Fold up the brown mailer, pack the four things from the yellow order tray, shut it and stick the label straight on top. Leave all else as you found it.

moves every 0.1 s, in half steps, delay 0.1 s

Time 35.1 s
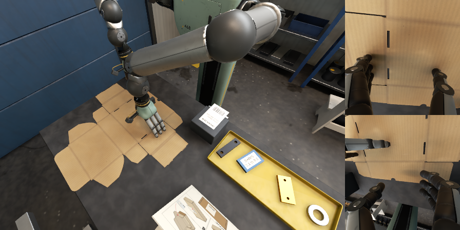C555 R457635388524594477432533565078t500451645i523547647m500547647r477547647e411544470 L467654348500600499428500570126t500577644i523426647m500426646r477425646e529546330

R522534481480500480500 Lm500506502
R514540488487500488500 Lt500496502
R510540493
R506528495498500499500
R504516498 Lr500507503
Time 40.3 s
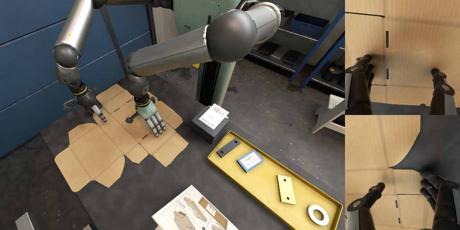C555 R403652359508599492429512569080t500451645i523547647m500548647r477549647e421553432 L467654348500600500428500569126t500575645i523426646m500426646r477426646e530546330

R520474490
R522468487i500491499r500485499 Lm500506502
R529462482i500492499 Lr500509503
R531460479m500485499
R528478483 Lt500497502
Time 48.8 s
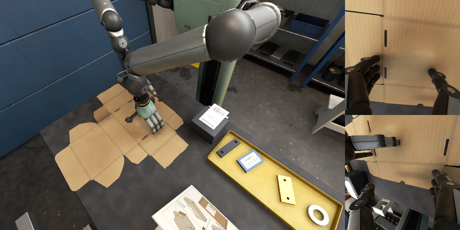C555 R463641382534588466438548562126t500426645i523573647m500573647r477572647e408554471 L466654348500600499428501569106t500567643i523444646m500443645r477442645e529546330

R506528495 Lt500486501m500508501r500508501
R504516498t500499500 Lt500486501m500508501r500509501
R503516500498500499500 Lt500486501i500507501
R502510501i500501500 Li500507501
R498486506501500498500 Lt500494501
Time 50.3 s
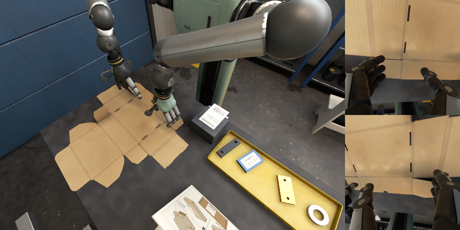C555 R441638382512599489431516570126t500424645i523575646m500574647r477574646e413543460 L488643350493599507429490570076t500549645i523455647m500455646r477455646e554538321

R490564457519500522500 L552516507504500505500t500501500r500498500
R498562476512500514500 L531528506
R499550494 L510536503
R498534503e501516488 L499534504
R498526506 L499530504
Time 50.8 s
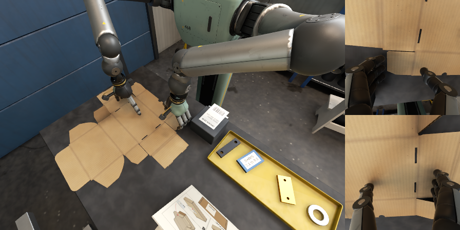C555 R439653374500600501429500571126t500424645i523575646m500574647r477574646e420548438 L497650350490599510430486570078t500549645i523453647m500453646r477453646e565543317

R502518504 L500522503
R503520502t500501500i500499500 L502516501
R500522503 L500512500
Ri500498501r500499501 L500512500
Lr500499501
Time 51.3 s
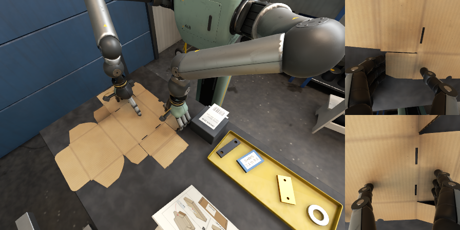C555 R439654374499600500429500571126t500424644i523576646m500575646r477575646e420549437 L497653351491599508430487570078t500549645i523453646m500453646r477453646e562545316

Ri500497502m500498501 Lm500499501
R502520504r500498501 L499510502
R503520502t500502501 L491508506503502502500m500498501
R503518500501502498500i500496501 L483506512r500498501
Rm500497501r500497501 L479506514
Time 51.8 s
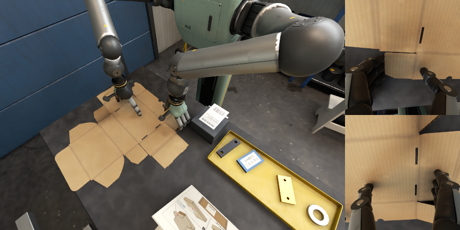C555 R439654373499600500429500571126t500424644i523576646m500575646r477575646e420549437 L496653351492599508430489571080t500549645i523452647m500451647r477451646e561545317

L481508515r500502501
R504518501500502500500i500495502 L486508512m500505500r500505501
Rm500496502r500496502 L488506509i500506501m500507501r500508501
Ri500494502 L492504507i500507501m500509501r500510501
Ri500494503m500495502 L494502505i500508501m500509501r500511501
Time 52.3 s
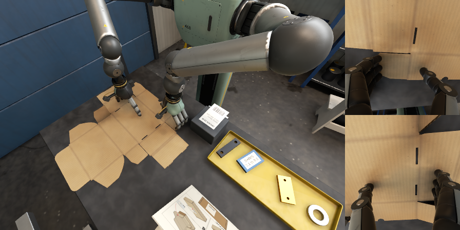C555 R439654373500600499429500571126t500424645i523576646m500576646r477576646e420549437 L494653353492599507430489571084t500548645i523447646m500447646r477446646e557545318

Rt500501501i500493503r500495502 L494500505i500510501m500511501r500512501
L492496507i500510500m500511500
Rm500494502r500494502 L491492508i500511500m500512500r500512500e508494499
Ri500492503 L490484510i500511500m500512500r500513500
L487474510i500512500m500513500
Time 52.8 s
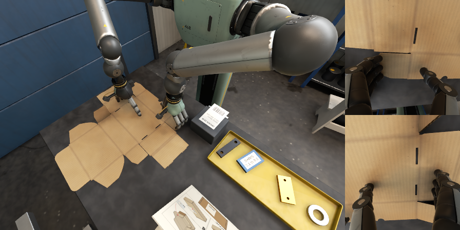C555 R439654373500600500429500571126t500425645i523576646m500575646r477575646e420549437 L494652353492599508430488571082t500549645i523449647m500448647r477448647e558544318

Rm500494503 L485468514r500514500
Ri500492503r500494503 L478460519i500513500m500514500r500515500
Ri500491503m500493503r500493503 L473456525504502505500i500513500m500515500
L466456532508502509500i500514499m500515499r500516499
L457462540513502512500i500514499m500516499r500517499
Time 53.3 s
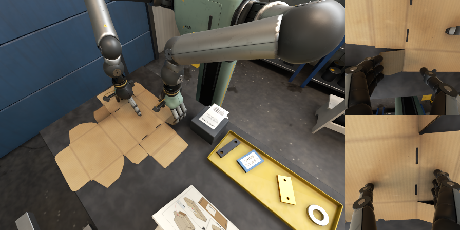C555 R439654373499600500429500571126t500425645i523575646m500575646r477575646e420549437 L492642355491599509430488570082t500549645i523449647m500449647r477449647e558539319

L452472546520502520500i500514499
R503520500i500492503m500493502r500492502 L448486548523502525500i500514500m500515500r500516500
L453508545525502527500i500510501e521542479
Rt500501500m500493502 L461522535526500525500i500501501m500502501r500504501e524550475
L472530527526500525500i500495502m500496502r500497502
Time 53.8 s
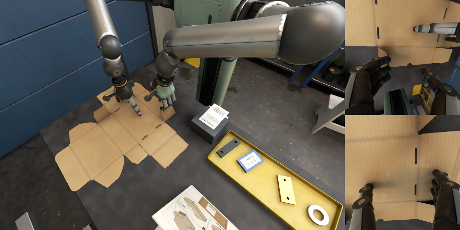C555 R439654374499600500430499571126t500423645i523573647m500573647r477573647e420549436 L480635367477594524434467568065t500549645i523467645m500467645r477467645e560540319

Ri500494502 L481538518522500524500i500491502m500493502r500493502
Rr500495502 L490546513514500515500i500489501m500490501r500491501
Rt500503501 L491542508i500491500m500490500r500491500
Ri500494502m500495502 L492532507r500491500
Ri500494502r500495502 L496522505m500493500
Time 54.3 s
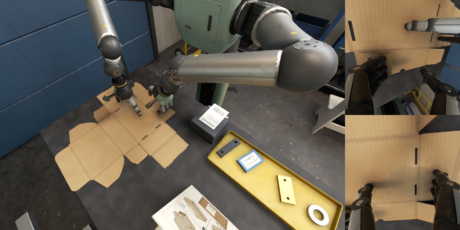C555 R439654373499600500430499571126t500424644i523573647m500573647r477573647e420549437 L476645371465587535439451562074t500549645i523456647m500457647r477458647e563553314

L500512500i500497499m500495499
Rt500503502 L501506498r500496500
Ri500494502 L506478495500500497500i500496500m500494500r500495500
Rt500503502 L511446488495500494500m500494500r500494500
L521438479485500486500i500499500m500499500r500496499e499438517
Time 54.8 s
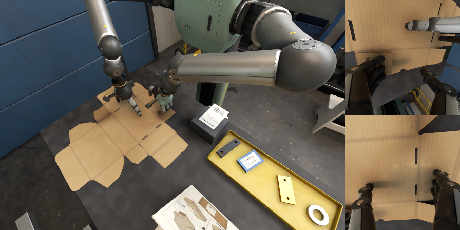C555 R439654373499600500430499571126t500424645i523574647m500574647r477574646e420549436 L476643371467588534439452563080t500549645i523452647m500451647r477453647e563553314

L531458469479500479500m500502500r500499500e489434522
Ri500495503r500495503 L540476457480500480500i500501500r500501500e498448519
L541490446483500482500
Ri500495502 L514502425485500484500
Rr500495502 L478510410485500484500r500501500
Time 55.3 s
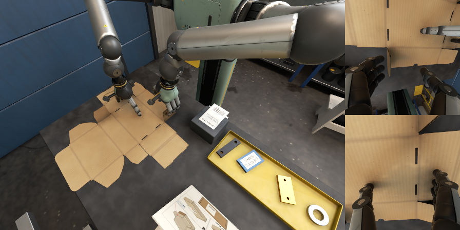C555 R439654373499600500430499571126t500424645i523574647m500574647r477574647e420549436 L486635359482597519432474569079t500549645i523452647m500452647r477452647e564539318

Rt500503501 L454516405487500488500
L449518406490500490500
Rm500495502r500495501 L451520405e450506512
Rt500503501 L451522410
L448522410
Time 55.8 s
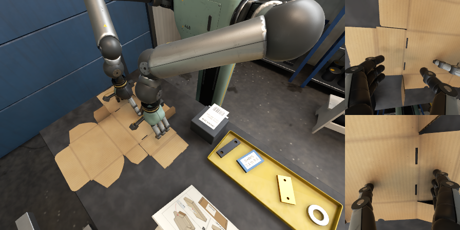C555 R439654373499600500430499571126t500424645i523574647m500573647r477574647e420549436 L473640333490599511431486571079t500549645i523452647m500452647r477452647e552539321

Rm500496502 L445526413
L439530416
L439530428497500500500e426554522
L461520458
L487508488
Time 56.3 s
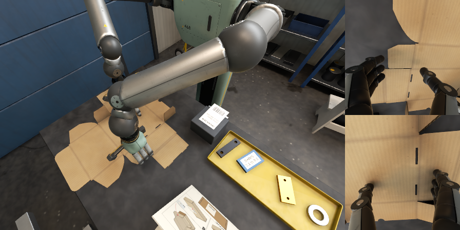C555 R439654373499600500430500571126t500424645i523574647m500574647r477574646e420549436 L458647311491599511431486571079t500549645i523452647m500452647r477452647e535549326

hold
hold
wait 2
L500502500
hold
Rt500503502i500495501m500496501 L500502500
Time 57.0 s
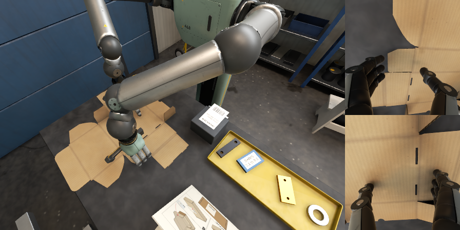C555 R439654373499600500430499571126t500424645i523574647m500574647r477574646e420549436 L457647311490599510431486571079t500549645i523452647m500452647r477452647e533550326

hold
hold
hold
L498514499
L497526500
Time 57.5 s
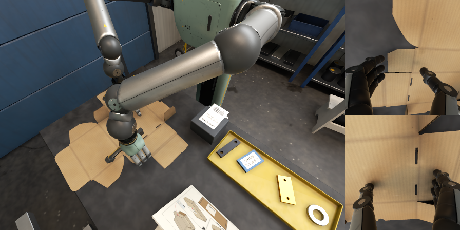C555 R439654373499600500430500571126t500424645i523574646m500574647r477574646e420549437 L457648311490599510431486571079t500549645i523452647m500452647r477452647e533551326

L498530503
Ri500495502r500495502 L494524505
L490514510
L486510515
Rt500502501i500495503 L484510518
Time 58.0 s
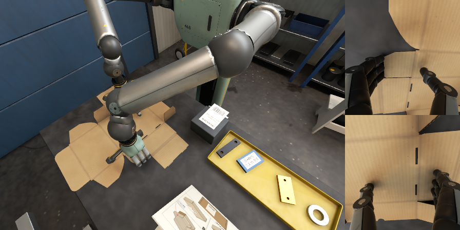C555 R439654373500600500430500571126t500425645i523574646m500574646r477574646e420549437 L455653312491599509431487571079t500549645i523452647m500452646r477450646e530554327

L484510518r500504500
Rm500496502 L486510515m500504501r500506501
L490510513i500506501m500506501r500508501
L493508510i500507501m500508501
Rt500501500 L496506509i500509501m500509501r500510501
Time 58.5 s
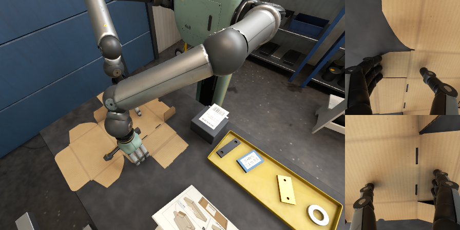C555 R439654373499600500430500571126t500425646i523574647m500574647r477574646e420549437 L453652314492599508430489571084t500549645i523447646m500447646r477447646e527554329

L494502511i500510501m500510501r500511501
Rr500494503 L493498510m500511501r500512501
L492494511i500511500m500511500r500512501
Ri500494502 L490486513i500511500m500512500r500513500
L491476516i500511500m500512500r500513500
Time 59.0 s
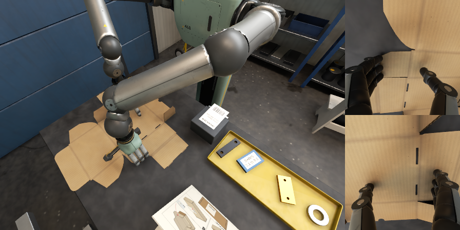C555 R439654373499600500430500571126t500425645i523575647m500574647r477575647e420549437 L453652313491599508431488571082t500549645i523449647m500449647r477449647e528554329

L488470519i500512500m500513500r500514500
L482462524r500514500
L477458530505500504500i500513500m500513500r500515500
L468458539508500506500i500513499m500514500
Rt500501500r500493502 L461464545514500511500i500513499r500516500
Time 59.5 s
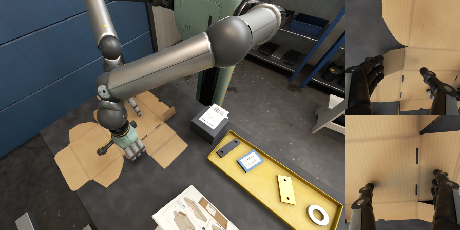C555 R439654373499600500430500571126t500425645i523574647m500574647r477575647e420549437 L451641315490599509430487571081t500549645i523451647m500450647r477450646e528548330

Rt500500501 L456476552519500517500i500513499m500514499
Rt500500501i500493502m500495502 L454492553523502523500r500515500
L456514552526502525500m500510500
Rt500501500m500496501 L464524538525498524500i500496501m500502501r500503501
Ri500495501 L483516519516498515500i500491502m500496502r500496502
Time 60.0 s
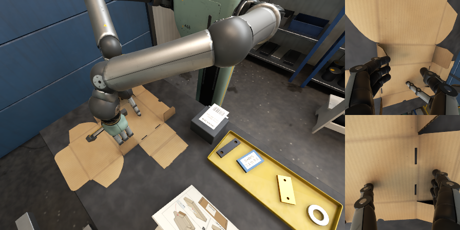C555 R438654374499600500430499572126t500423645i523572647m500573647r477573647e420549436 L439635328476594524435466568065t500549645i523466645m500466645r477467646e529549329

Rt500502500i500496501 Li500488501m500493501r500492501
Rm500497501r500496501 L503502500503498502500i500486501m500491501r500489501
Rm500497501 Li500485501m500489501r500488500
Rt500503501i500496502 Li500484500m500489500r500487500
Rm500498501 L506510495i500484500m500488500r500487500
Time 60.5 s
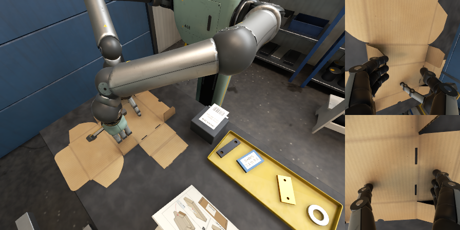C555 R439654373499600500430499571126t500423644i523573646m500573647r477573646e420549436 L437635330472592528436460566071t500549645i523460647m500461647r477461647e531552327

Ri500496502 L501526498508500506500i500483500m500488500r500487500
L495546506515500514500i500483499m500487500r500486499
Rt500503502r500496502 L498558503514498511500i500483499m500487500r500485499
L496552502i500493499m500491499r500493499
Ri500496502 L495534506i500505500r500503500
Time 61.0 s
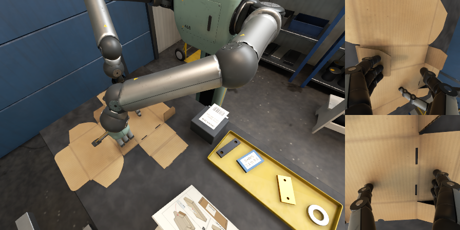C555 R439654373499600500430499571126t500424645i523574646m500574646r477574646e420549436 L436643332466587535439451562083t500549645i523444646m500448647r477447646e534559324

Rt500503501 L498524506i500509501m500501500r500506501
Ri500495502 L500518503i500509501m500505500
Li500507501m500506501
Rt500502501 L502488501500500500500i500505500m500505501r500502500
L507454498497500498500
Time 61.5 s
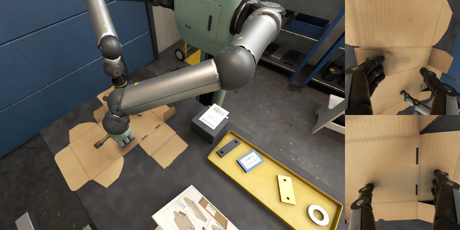C555 R439654373499600500430500571126t500425645i523575646m500575646r477575646e420549437 L436646332466588534438452562080t500549645i523454647m500450646r477453647e533561324

Rm500496502r500494502 L518440483488500489500i500499500
L530450470480500480500i500498500
Ri500495502 L540472460480500480500m500499500
L552486452482500481500m500499500
Rt500503502i500495502 L570500478485500484500i500499500
